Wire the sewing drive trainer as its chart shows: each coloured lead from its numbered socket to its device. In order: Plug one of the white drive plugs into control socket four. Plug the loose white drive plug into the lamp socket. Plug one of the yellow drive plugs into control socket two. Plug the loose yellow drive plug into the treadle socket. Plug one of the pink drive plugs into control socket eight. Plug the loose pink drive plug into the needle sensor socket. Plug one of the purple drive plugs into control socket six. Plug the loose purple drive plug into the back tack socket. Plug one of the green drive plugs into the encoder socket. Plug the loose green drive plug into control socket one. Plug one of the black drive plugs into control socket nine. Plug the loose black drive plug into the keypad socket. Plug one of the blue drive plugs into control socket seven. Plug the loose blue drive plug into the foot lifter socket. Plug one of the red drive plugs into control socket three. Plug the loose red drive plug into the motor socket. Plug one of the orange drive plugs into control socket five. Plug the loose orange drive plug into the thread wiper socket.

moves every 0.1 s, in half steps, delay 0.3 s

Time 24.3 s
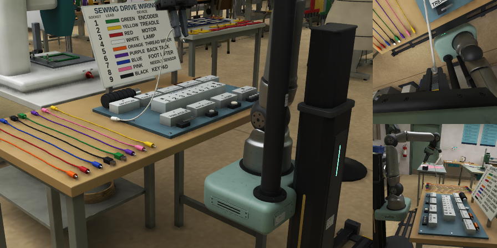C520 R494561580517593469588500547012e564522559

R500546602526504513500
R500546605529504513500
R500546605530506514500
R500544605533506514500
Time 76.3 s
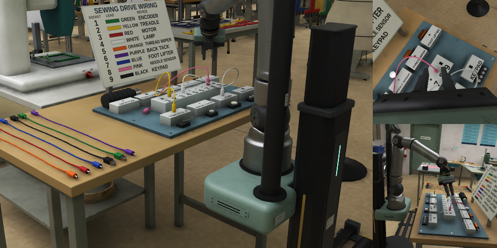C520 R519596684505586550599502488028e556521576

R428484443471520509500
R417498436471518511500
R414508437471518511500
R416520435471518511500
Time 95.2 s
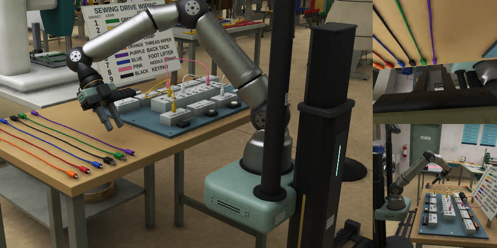C520 R447623559549575455567500574028e501546598

R500500500500500500503
R507504495498500496500
R512508489494500492500
R520516483489500488500
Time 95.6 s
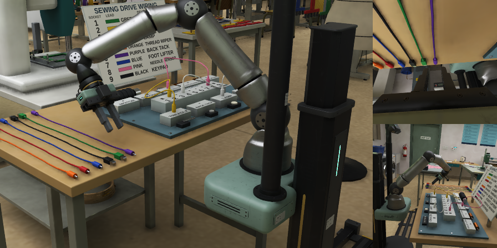C520 R447623558550575455567500574029e501546598

R527522479486500485500
R527526476486500485500
R526528477489500488500
R522528482492500491500
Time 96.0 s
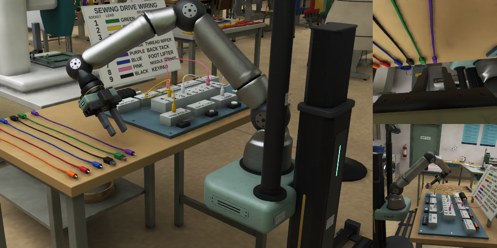C520 R451626555555568451567500575031e499547599

R519526485494500495500
R513528488497500497500
R511526491
R505516497
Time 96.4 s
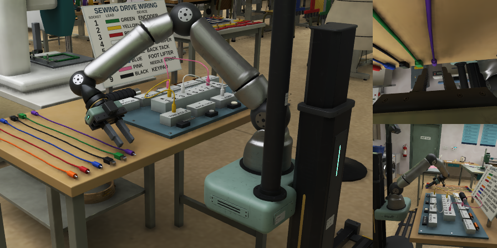C520 R456632551560559447567500575031e496551601

R503506500
R500502500
hold
R500500500499500499469
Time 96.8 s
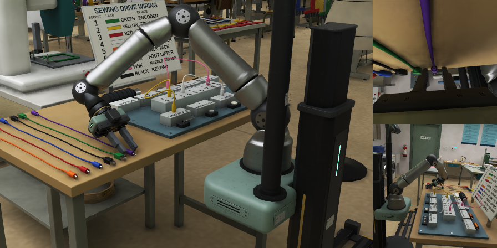C520 R458637549561558446567500575031e495553601

hold
hold
hold
hold
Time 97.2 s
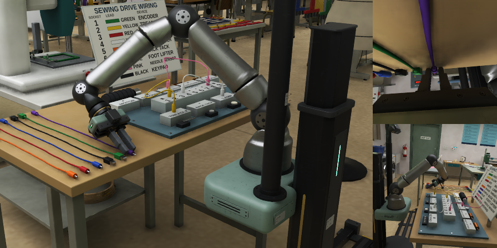C520 R458637549561558446567500575013e495553601

hold
R505480497501502501500
R512456495
R522432493503506503500e551452492
R529418488504510504500e567438485
R537408485506510505500e582430471
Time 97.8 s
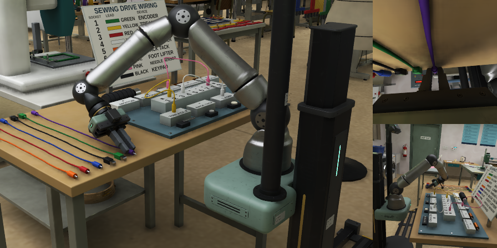C520 R458635549560558446567500574013e496552601

R539404484507512507500e588432461
R539404486507514507500
R539404486507514507500
R539402486509512505500
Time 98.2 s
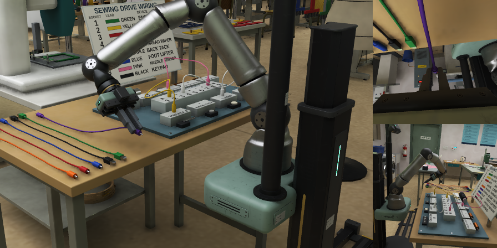C520 R464618547555562444572500570013e510538597

R539402484509512505500
R539404484509512505500
R539404486510514507500
R539404489512514508500
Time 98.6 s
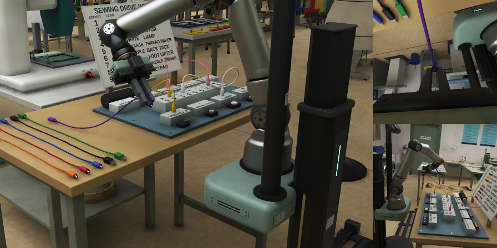C520 R473596544545569443579499562013e532526585

R539406495513514506500
R540412515517516508500
R539424540520518510500
R535452572522518509500
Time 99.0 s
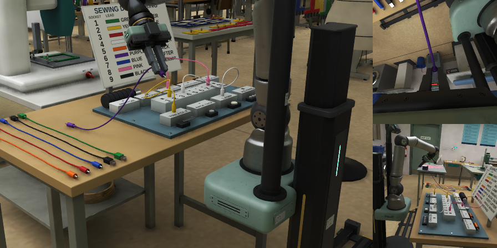C520 R482574541534576445585500553013e552521569

R527480596523516507500
R519504608523514507500
R513518611522514506500
R511526614520514505500
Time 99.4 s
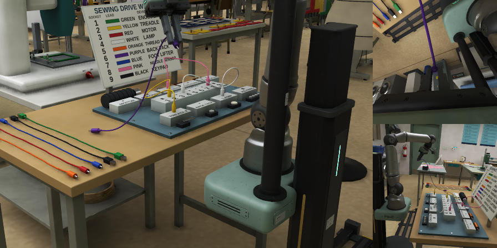C520 R491558549522586453591499540013e565522556

R511528614519514506500
R510528611520512507500
R511526614522512506500
R511526614523512504500
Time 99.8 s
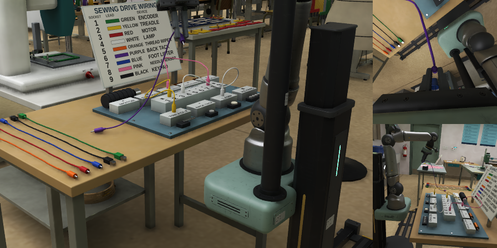C520 R494561573513593465596498530013e567522553

R511528614523512504500
R512528615524514503500
R511526617527514503500
R511526617528512501500
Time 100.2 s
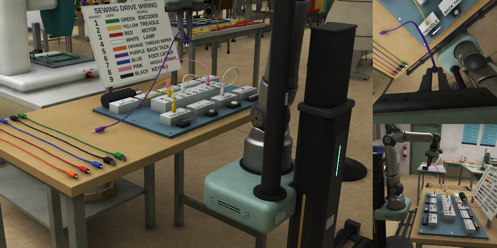C520 R497566597505598479598499520013e565522555

R512526615528512501500
R512526615528512501500
R512526615530512500500
R512526618528512498500
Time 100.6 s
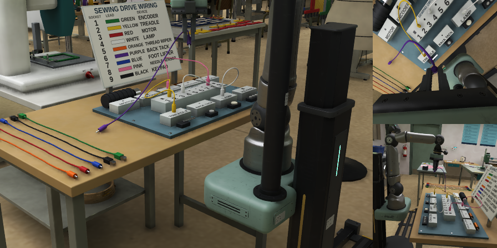C520 R500571622502600497600498509013e562521560

R512526615528512501500
R512538610531514501500
R513552600533514500500
R507572576534514498500
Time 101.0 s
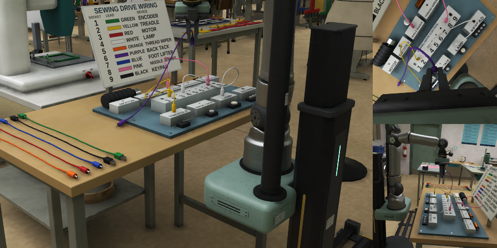C520 R503576647503598518600498499013e559520567

R506590548535514497500
R501600525532512494500
R499604513527510494500
R497592503515506498500
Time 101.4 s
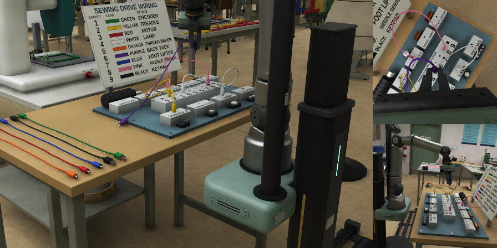C520 R506587668506592540599499487013e556521573

R499574499506502500500
R499552499501500499500
R499534499
R499516499
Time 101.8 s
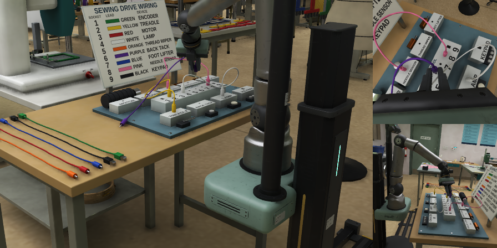C520 R507608672513582556598499478013e553521577

hold
hold
hold
R503508500499500499500
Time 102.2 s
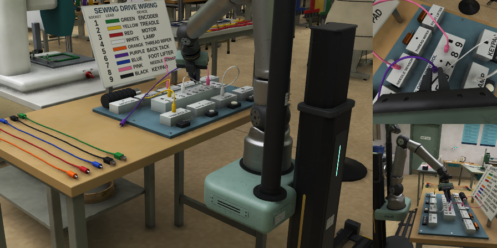C520 R507616672513581557598499478013e551521581

R506518500
R504520501497500500500
R500516500
R499516499
R500520500
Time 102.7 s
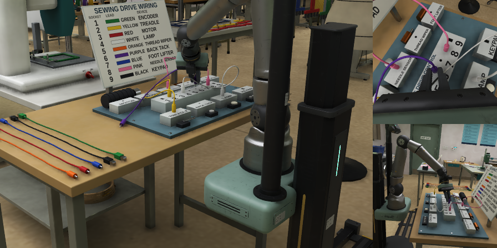C520 R507618672514582556598498478013e550522582

R503520500
R503522500
R503526500
R501524501
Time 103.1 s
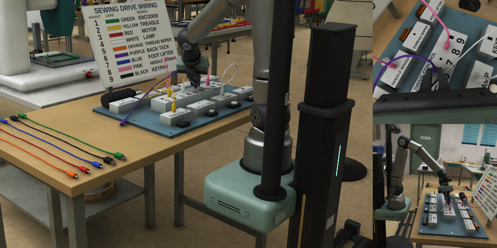C520 R507621672513582556598499479013e550522584

R501522501
hold
hold
R503510500
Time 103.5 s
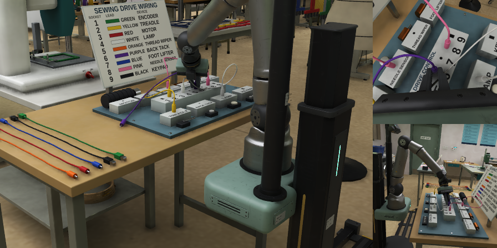C520 R507622672513581557598499479013e549522585

R503500500
R503498500
R503498500499500499511
hold
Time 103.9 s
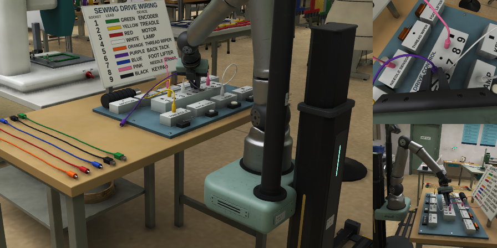C520 R507622672513581557598499479013e549522584

hold
hold
R500498500
R499484501
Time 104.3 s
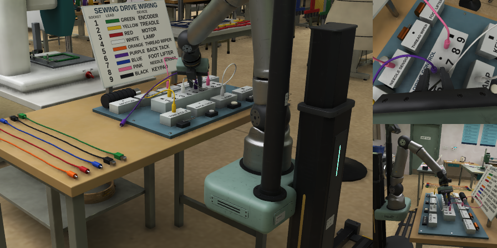C520 R507622672513582555598498479024e549522584

R499466501500500503500
R500442500496500504500
R500422497489502503504
R498410496480506504500
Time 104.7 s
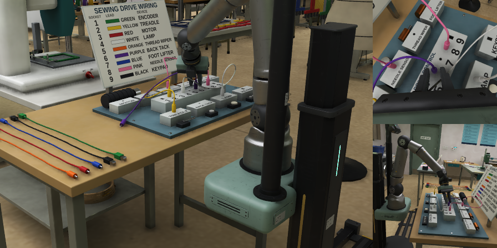C520 R507620672513582555598498479024e550522584

R495404493475508507500
R486406482468508509500
R470414468465508509500
R446440452467508510500
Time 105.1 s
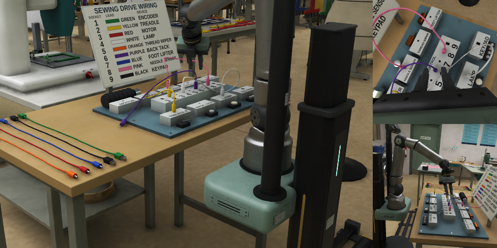C520 R507602671512588546597500476028e553521577

R430464437465508512500
R419484428467508510500
R415498424469508510500
R414506423469508510500
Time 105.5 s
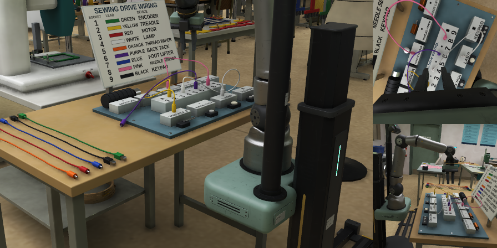C520 R498585662506598521595501470028e552521579

R414514423469508510500
R417528425468508512500e481508534
R422542431465508515500
R434562441465510515500
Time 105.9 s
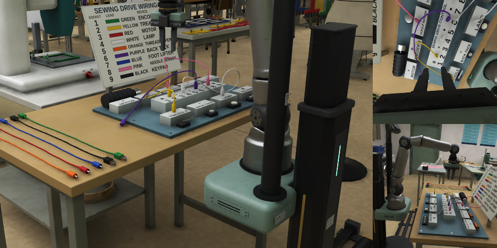C520 R479584646499600497593500464028e547522585

R442578445468510515500
R455582460471508514500
R469580472475506513500
R481564483482506508500
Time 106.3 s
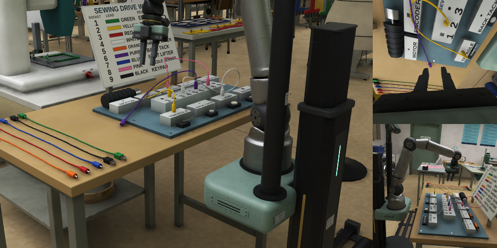C520 R463596630488595473591499458028e543524593

R488544489489504506500
R494522495
R499506499499500501500
hold
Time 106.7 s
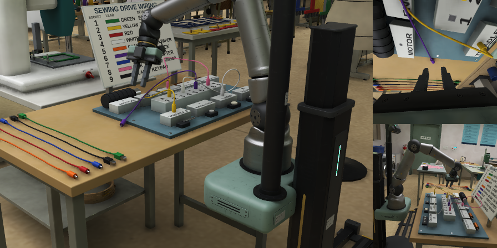C520 R457611625479588458589499454028e539527600

hold
R495514490496500502503
R486528480493500505500
R477544469490500505500
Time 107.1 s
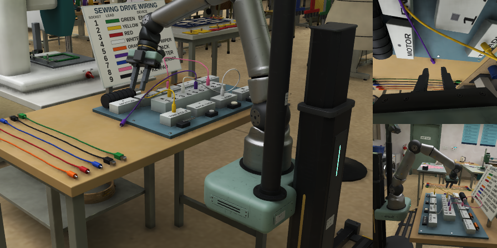C520 R456613624478587457589500454028e538528601

R474554458489500506500
R472558459488500508500
R475556462489498506500
R478548470493498505500
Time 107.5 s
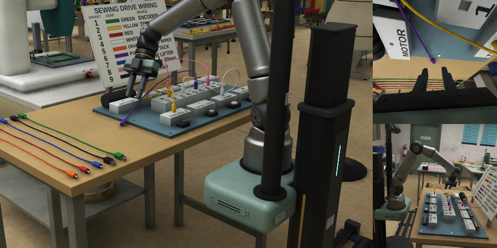C520 R452620619476584451589499454031e536530604

R484538475497500503500
R488534481499500501500
R489530485
R494518492
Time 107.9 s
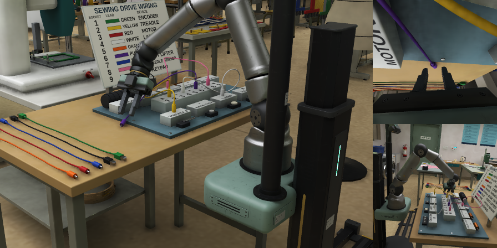C520 R447632611473579446589500455031e531534610

hold
hold
R500500500500500500469
hold
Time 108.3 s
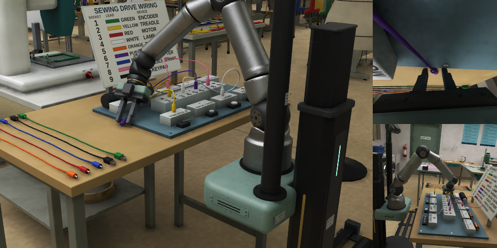C520 R445637608472579445589500455031e528536612

hold
hold
hold
hold
R503478503501502499500
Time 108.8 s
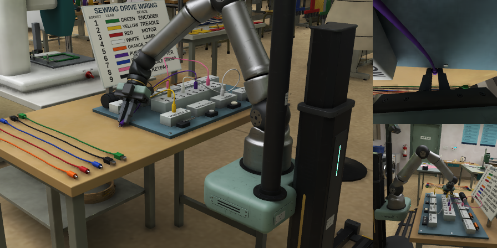C520 R445637608472579445589500455013e528536612

R506454505505502497500
R513432506512502495500
R519416509518504489500
R526404513523506486500
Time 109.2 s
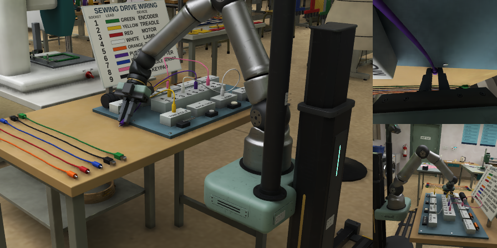C520 R446635608472579446589500455013e529535611

R529402515525506484500
R532402515526506483500
R536404519529506483500
R549410523530508481500
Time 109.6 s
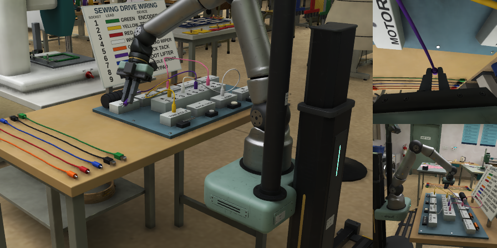C520 R450617611477588458588500452013e536527597

R564420528529508480500
R577434534530506478500
R589450539530506478500
R599468540529508480500
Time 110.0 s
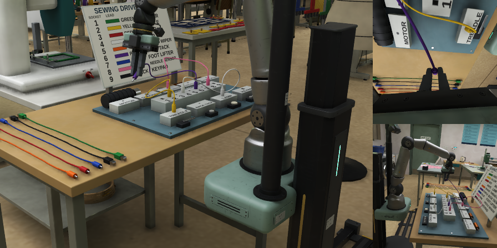C520 R459596615487597479585500447013e544522584

R604482542529508480500
R606490544527506479500
R604500542526506480500
R597520538527506479500e523504453
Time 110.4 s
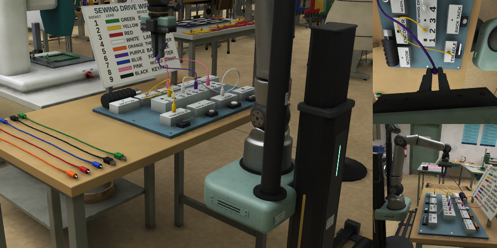C520 R478584623501600501581500442013e553521573

R581540532528506477500
R555566525527508476500
R534588517526508477500
R516600509524506479500
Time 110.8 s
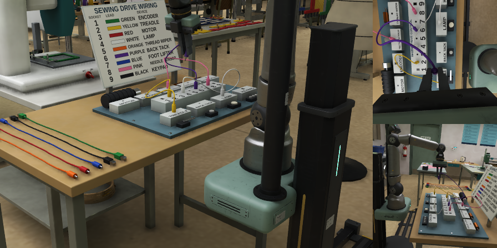C520 R501584632517596522578500438013e560521562

R507600504520504480500
R501588501511502488500
R500570500
R501548499
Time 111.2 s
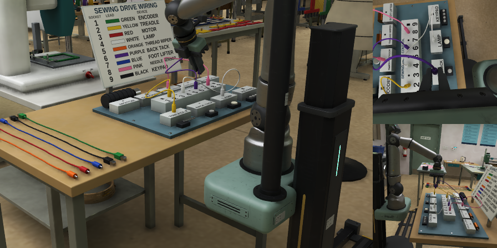C520 R510602636535585539574500433013e558521563

R499532499
R499516499
hold
R501498499499500499500
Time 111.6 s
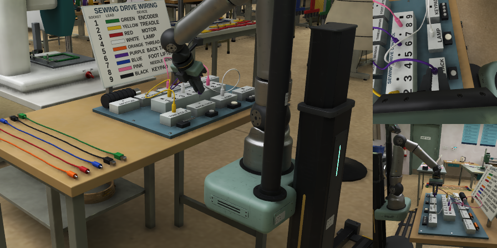C520 R510618636540581542574499432013e552521573

hold
R500500500
hold
R499508501
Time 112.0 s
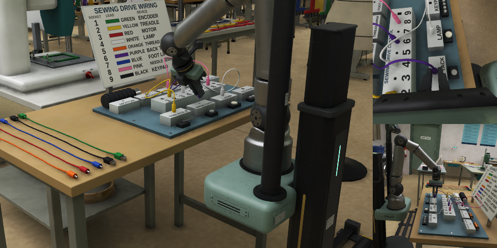C520 R510619636540582542574499433013e551521574

R499516501499500501500
R499516501
R500514500
R500516500
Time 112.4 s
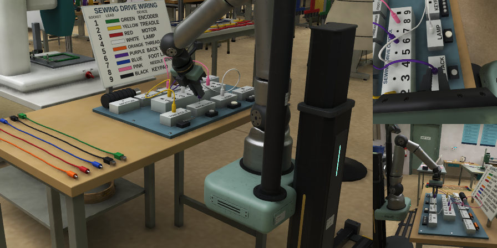C520 R510621636540582542574498432013e551521575

R500518500
R500520500
R500522500
R500526500499500501500
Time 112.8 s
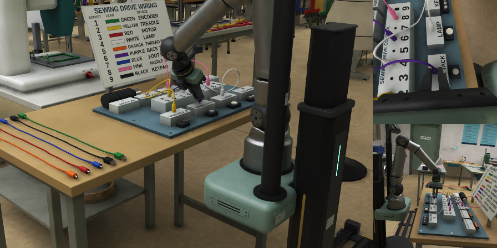C520 R510624636540582542574498432013e550521577

R500524500
hold
hold
R501512501
